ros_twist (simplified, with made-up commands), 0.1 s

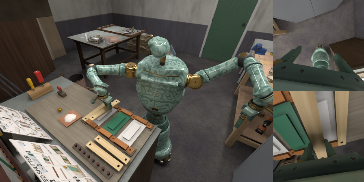R 343 -324 109, -20 6 -98, -31 -95 1, 39. L 283 537 218, 0 0 -100, 70 -71 0, 110. Base. Camera 978 119 827, -75 -26 -61, -34 94 1

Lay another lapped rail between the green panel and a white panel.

right_twist: {linear: {x: 0.033, y: 0.077, z: -0.101}, angular: {x: -0.03, y: -0.01, z: 0.08}}
right_gripper: {position: 0.030}
left_twist: {linear: {x: 0.000, y: 0.000, z: 0.000}, angular: {x: 0.00, y: 0.00, z: 0.00}}
left_gripper: {position: 0.110}
cmd_vel: {linear: {x: 0.000, y: 0.000}, angular: {z: 0.00}}
